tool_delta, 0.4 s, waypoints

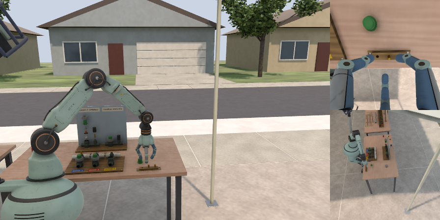R -113 616 1387, -1 100 -1, 90 1 -43, 57, tips 0 -36 147, 32 18 146, -32 19 146. Base. Camera 685, 0 23 97, 100 1 0

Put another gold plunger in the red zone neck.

R504512512500501495499i500500500m500500500 B500500500
